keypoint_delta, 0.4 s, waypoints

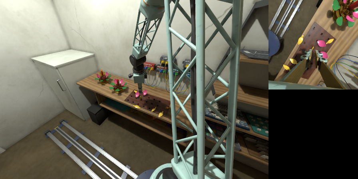R 60 522 680, 11 97 22, 5 -23 97, 13. Base. Head -20 37. Camera 682, 0 60 80, 100 0 0

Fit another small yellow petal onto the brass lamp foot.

R502523507485502493510504487 B500500500
